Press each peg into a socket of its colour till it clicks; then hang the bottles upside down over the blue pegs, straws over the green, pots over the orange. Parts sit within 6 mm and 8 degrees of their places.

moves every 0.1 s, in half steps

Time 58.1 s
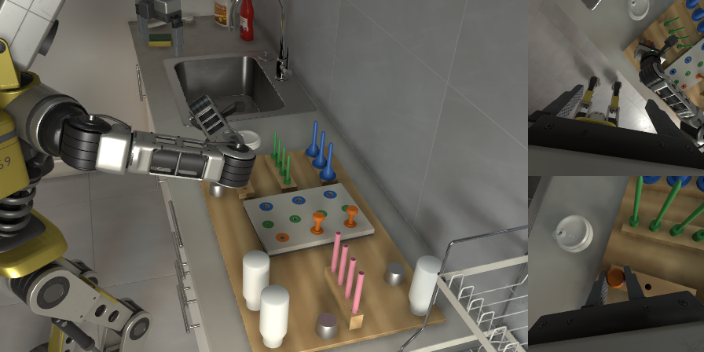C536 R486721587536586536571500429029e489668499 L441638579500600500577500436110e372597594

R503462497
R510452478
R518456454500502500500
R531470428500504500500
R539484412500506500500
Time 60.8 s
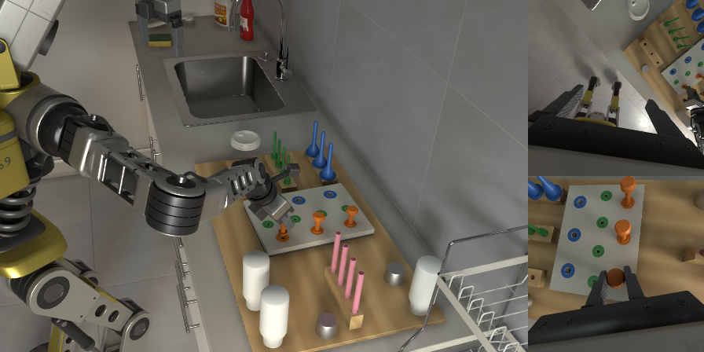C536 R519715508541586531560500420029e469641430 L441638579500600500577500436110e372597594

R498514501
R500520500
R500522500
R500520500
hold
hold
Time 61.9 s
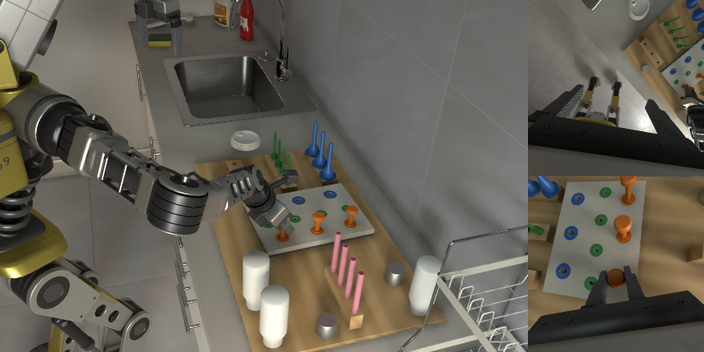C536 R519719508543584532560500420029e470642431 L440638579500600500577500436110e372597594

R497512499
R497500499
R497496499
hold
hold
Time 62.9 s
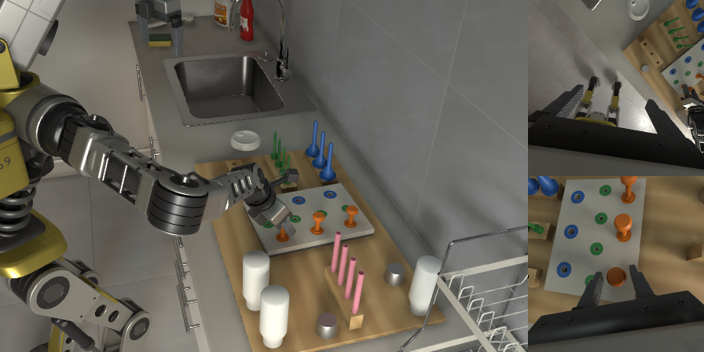C536 R519719508541586531560500420047e470642431 L441638579500600500577500436110e372597594

hold
hold
hold
R497482497
R490458493
R484432494e470490474
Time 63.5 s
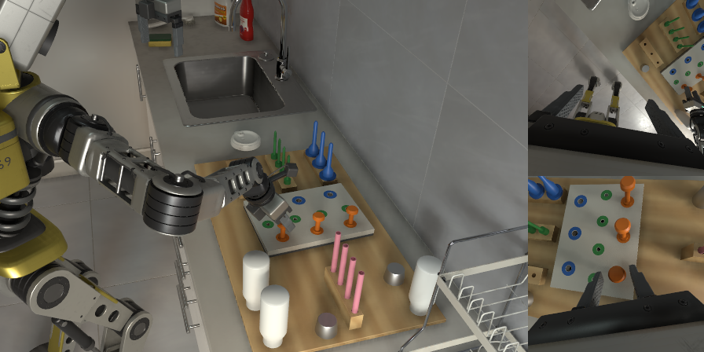C536 R518715507541586531560500420047e468640429 L441638579500600500577500436110e372597594

R481420502500502500497
R485434535500506500500
R491460572500512500497
R498482596500514500500
R502492600500514500497
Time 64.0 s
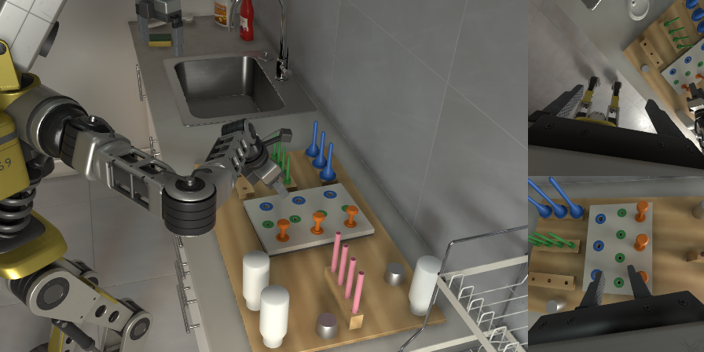C536 R515700523544586527553500415038e474645435 L441638579500600500577500436110e372597593

R501496603500512500500e570540595
R501498603500512500497e559536605
R502498600500512500500e549528605
R500498599500514500497e539528612
R500496601502514499500
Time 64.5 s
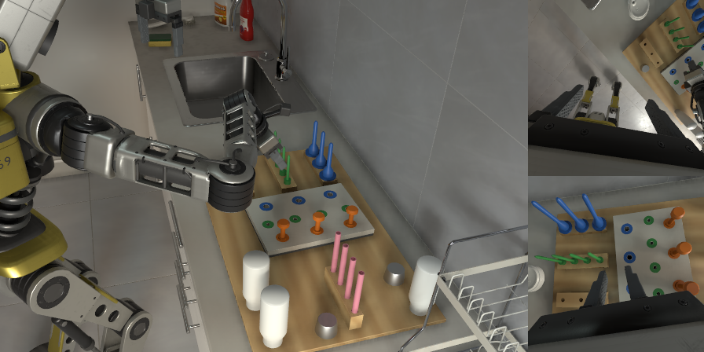C536 R516699550546586522542500409032e489654463 L441638579500600500577500436110e372596594

R500498601502512499497
R501498598500512500500
R500500590500512500500
R501510568499512498500
R501518541499508498500
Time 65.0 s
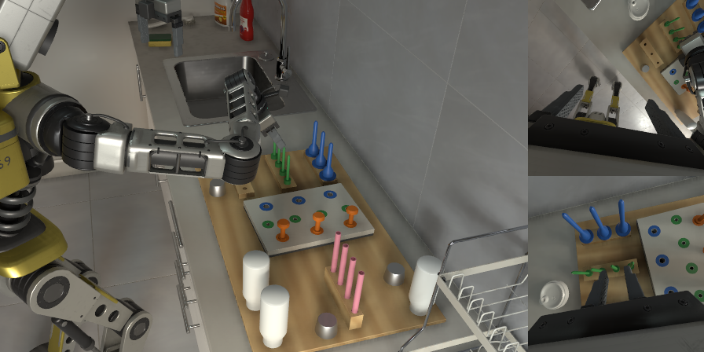C536 R516700571548586516532500405029e492659490 L441638580500600500577500436110e372596594

R501514517502504499500
hold
hold
hold
R506514504
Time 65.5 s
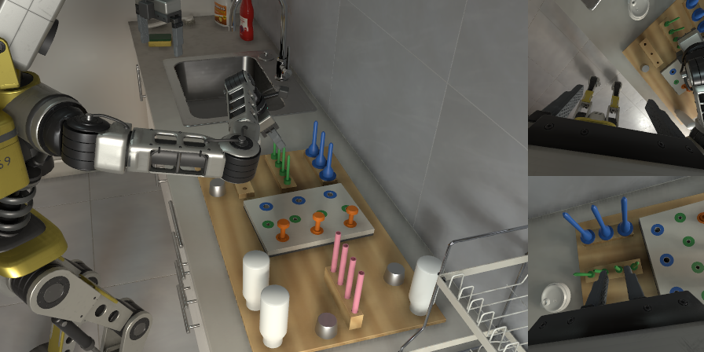C536 R517702574549586516530501405029e491660493 L441638579500600500577500436110e372596594

R511528506
R516540506
R518542505
R518540505
R515534504
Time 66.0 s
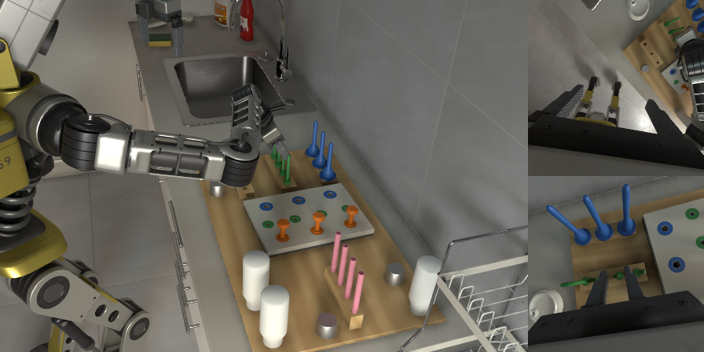C536 R521711575549586516530501405029e491663494 L441638579500600500577500436110e372596594

R508520503
hold
hold
R500500500500500500471
hold
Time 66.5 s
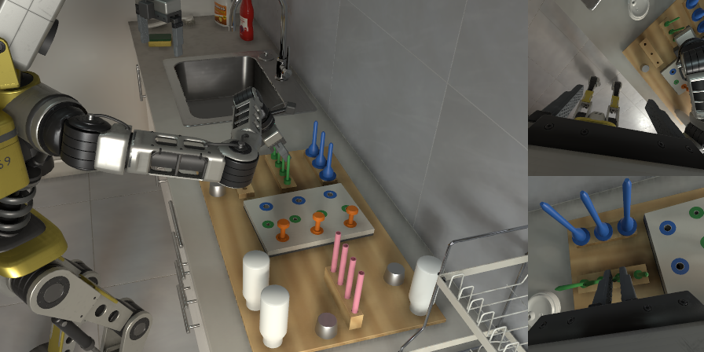C536 R522714575549586516531500405007e490664494 L441638579500600500577500436110e372596594

hold
hold
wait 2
R500480500
R501460497
R515452484
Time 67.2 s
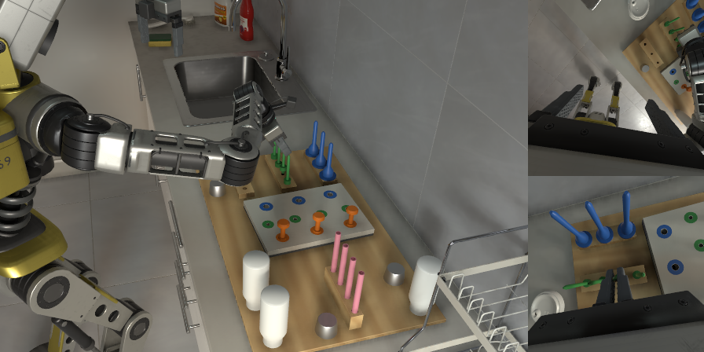C536 R522708575549586516531501405006e491663494 L441638579500600500577500436110e372596594

R532458470
R553472452
R565484441500498500500
R571492434
R573496433500498500500
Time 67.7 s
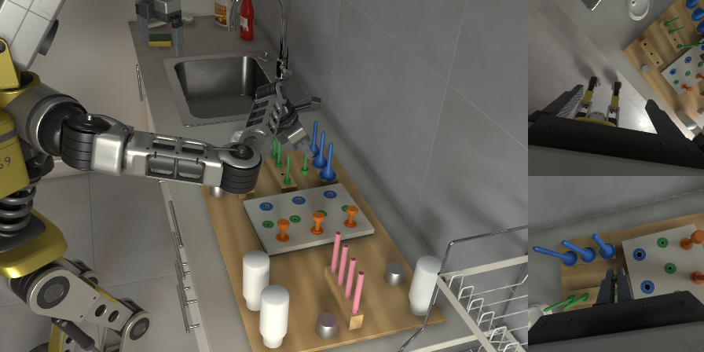C536 R536703562549586517531501405006e492659483 L441638579500600500577500436110e372596594

R573500433499498498500
R571500434499498498500
R570502432500498500500e498486463
R567506436500498500500
R559508446
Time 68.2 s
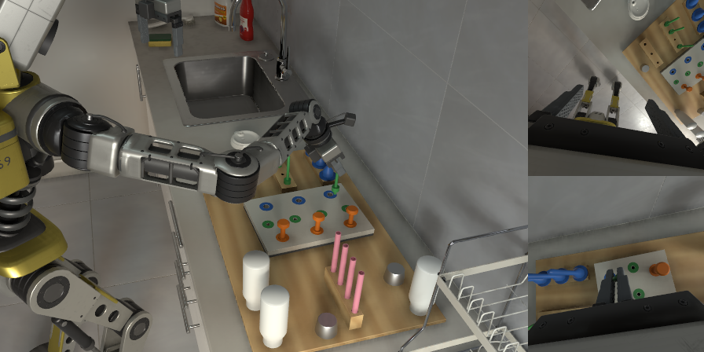C536 R556703543549586517533500406006e491656472 L441638579500600500577500436110e372596594

R544512458
R532516470
R521522479500498500500
R509518491
R503510497
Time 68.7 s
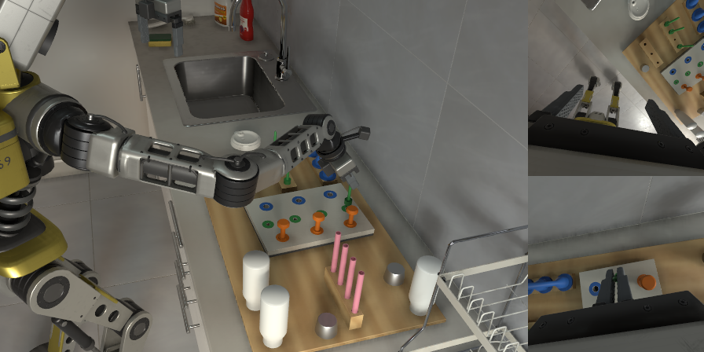C536 R563708537548586518534500406006e491657470 L441638579500600500577500436110e372596594

hold
hold
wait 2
R498500501
R498506501
R499512498
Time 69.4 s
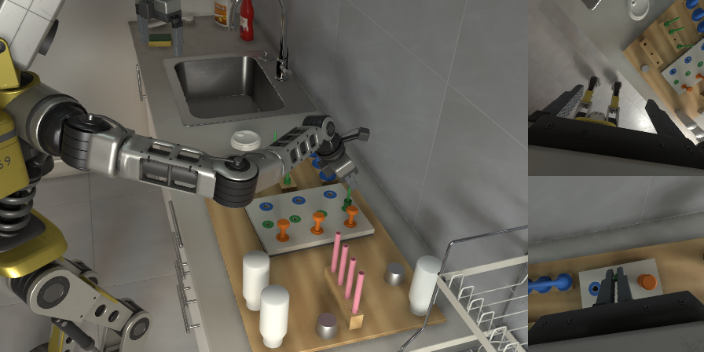C536 R562708537549586518534500406006e491658470 L441638579500600500577500436110e372596594

R500520500
R500524500
R500520500
R500516500
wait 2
R500526500
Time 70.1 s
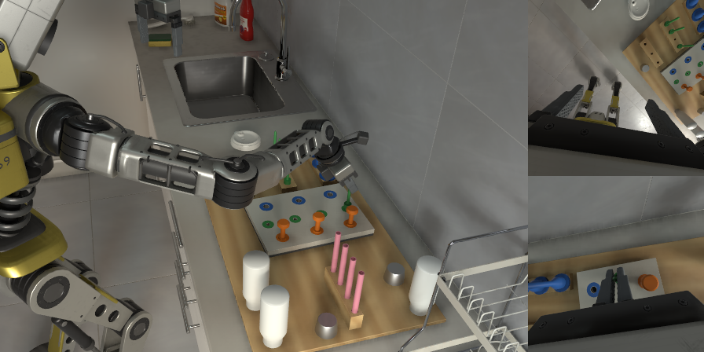C536 R562711537549585518534500406006e491659470 L441638579500600500577500436110e372596594

R500536500
R500536500
hold
R500532500
hold
R500524500
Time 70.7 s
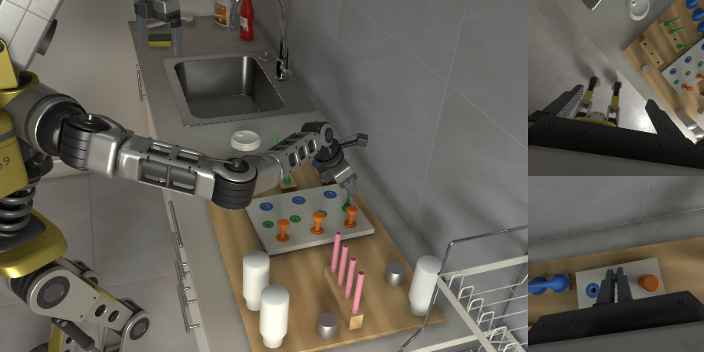C536 R562712537550585518534500406006e491659470 L440638579500600500577500436110e372596594

R500512500
R500500500
R500496500
hold
hold
R497496499500500500522
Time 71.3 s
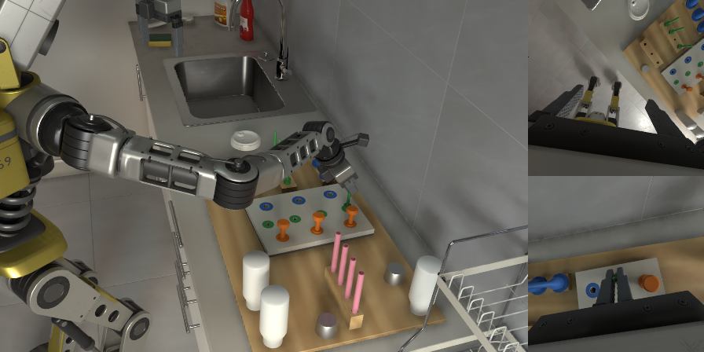C536 R563712537549586518535500406006e491659471 L441638579500600500577500436110e372596594

hold
hold
hold
hold
hold
R495482498
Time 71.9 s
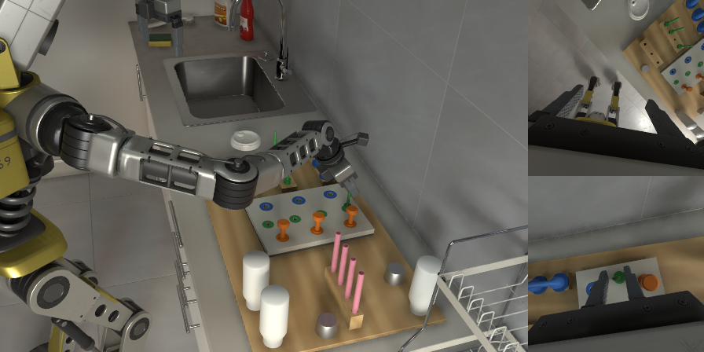C536 R562712536549585518534500406028e491659470 L441638579500600500577500436110e372596594

R485458496
R473434495
R461424501
R443448524500498500500
R426480550498496501500
